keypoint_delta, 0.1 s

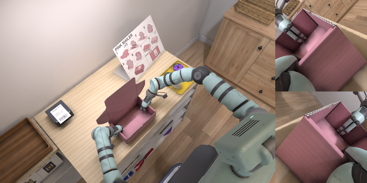R 36 1113 578, 0 100 0, -72 0 -69, 7, tips 12 27 105, 18 47 106, 3 47 105. L -132 1113 409, -1 100 0, -67 0 -74, 7, tips 12 -30 104, 17 -49 105, 4 -50 104. Base. Camera 1131, -1 84 54, 100 2 0

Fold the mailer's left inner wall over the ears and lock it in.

R500500500503500504496500497t500498500i500501500m500503500 L499501500497501496503501503t500501500i500498500m500497500 B500500500
